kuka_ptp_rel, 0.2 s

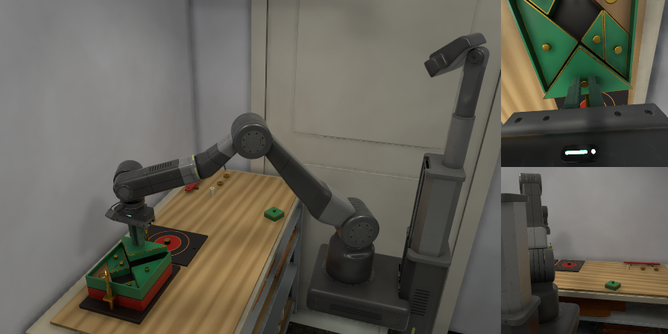R joints -25 54 50 0 76 -62, 682 220 146, 0 0 -100, 100 -5 0, 12. Torso joints 447. Base. Camera 36 1104 896, 28 -86 -43, -95 -31 0

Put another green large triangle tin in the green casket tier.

PTP_REL {A1 -0.04, A2 0.13, A3 0.34, A4 0.00, A5 -0.46, A6 0.04}
GRIP(0.2)
